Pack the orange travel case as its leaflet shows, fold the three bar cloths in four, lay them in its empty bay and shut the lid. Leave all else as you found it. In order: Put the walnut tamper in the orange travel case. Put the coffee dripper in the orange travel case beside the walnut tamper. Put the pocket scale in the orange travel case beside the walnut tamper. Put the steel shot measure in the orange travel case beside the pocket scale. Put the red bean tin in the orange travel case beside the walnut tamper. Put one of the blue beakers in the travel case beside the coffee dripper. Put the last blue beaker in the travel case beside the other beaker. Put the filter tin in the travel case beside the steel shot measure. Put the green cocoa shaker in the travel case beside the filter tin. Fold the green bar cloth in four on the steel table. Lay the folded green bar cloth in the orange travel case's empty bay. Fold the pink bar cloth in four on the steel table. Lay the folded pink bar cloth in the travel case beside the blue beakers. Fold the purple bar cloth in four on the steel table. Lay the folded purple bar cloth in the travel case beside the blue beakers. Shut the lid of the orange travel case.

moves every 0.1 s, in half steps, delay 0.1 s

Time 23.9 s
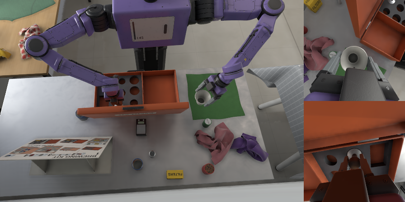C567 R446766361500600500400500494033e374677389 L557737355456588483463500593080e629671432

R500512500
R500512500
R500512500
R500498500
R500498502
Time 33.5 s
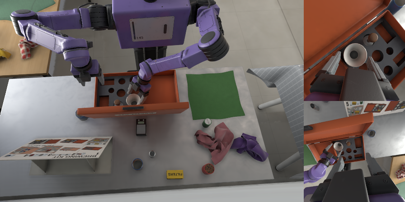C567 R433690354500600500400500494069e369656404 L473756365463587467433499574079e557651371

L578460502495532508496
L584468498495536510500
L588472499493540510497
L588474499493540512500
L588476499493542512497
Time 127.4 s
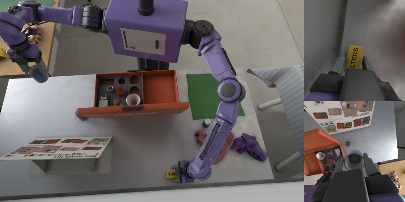C567 R378680359500597475400500501055e357673439 L520771266459591497498502600053e572680335

hold
L500500500500500500497
hold
L500500500500500500497
hold
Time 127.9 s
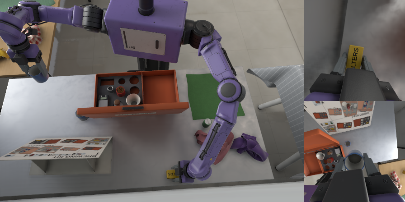C567 R378680359500597475400500501055e357673439 L520771266459591497498502600044e572680335

L500500500500500500497
L502500500
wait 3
L500498500
L504490502
L506478504e518492505
L513462511e531478508
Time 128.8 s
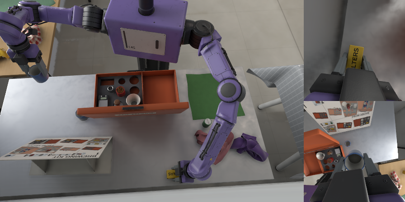C567 R378680359500597475400500501055e357673439 L520770266459591497498502600044e573680336

L519450515
L530440524
L540434531
L549436540
L555440546502500500500
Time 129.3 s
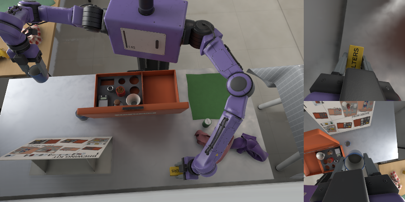C567 R378680359500597476400500501055e357673439 L525759271459591497498502600044e583671341

L562446553
L568450555
L570454557504498500500
L570458559
L567462563
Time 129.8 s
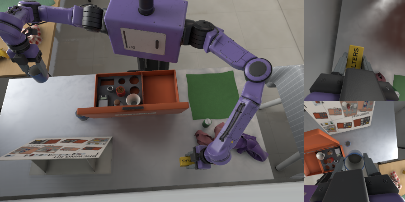C567 R378680359500597476400500501055e357673439 L538749281459591497497502600044e598665352

L565466567
L559472573e570520582
L552480578502500500500
L548488586
L541494591
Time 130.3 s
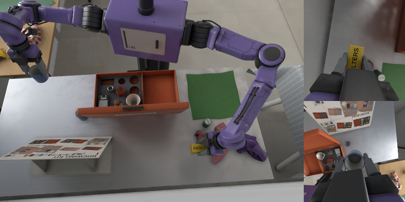C567 R378680359500597476400500501055e357673439 L550743296459591498497501600044e613669369

L537498595
L535500595
L531502587
L528502574
L524502558
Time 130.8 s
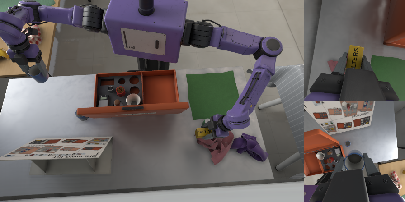C567 R378680359500597475400500501055e357673439 L557742314459591498497501600044e620686391

L519502544502500498500
hold
L507502513
L502500504
hold
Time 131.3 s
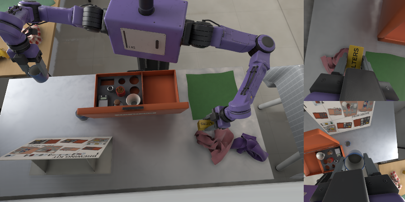C567 R378680359500597475400500501055e357673439 L559742321459591499497500600044e620692397

hold
B499500500
B491500500
B476500501
B460500502
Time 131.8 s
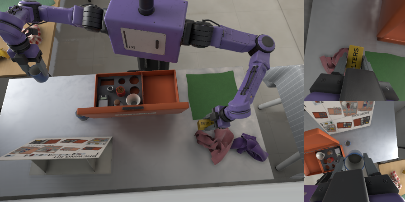C567 R378681361500597476400500501055e358673443 L560743324459591500497499600044e621691400

B449500503
B445500503
B447500502
B457500502
B471500502
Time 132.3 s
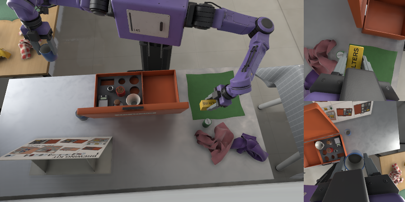C567 R385680389500597475400500501055e363674468 L566742352459591498497500600044e626692426

hold
hold
hold
hold
hold
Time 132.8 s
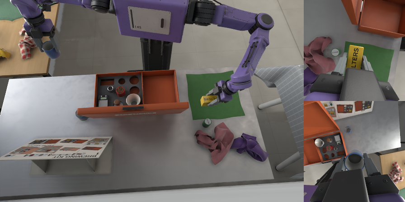C567 R385681389500597476400500500055e363673470 L567743353459591499496500600044e627691430

hold
hold
hold
hold
hold
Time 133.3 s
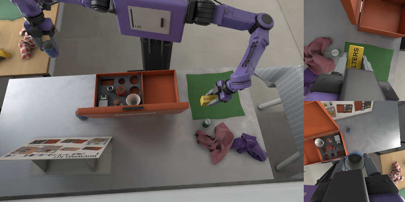C567 R385680390500597476400500500055e363673470 L567742354459591499496500600044e627691430

hold
R502500502
R508506497
R519516489
R534530480500498500500
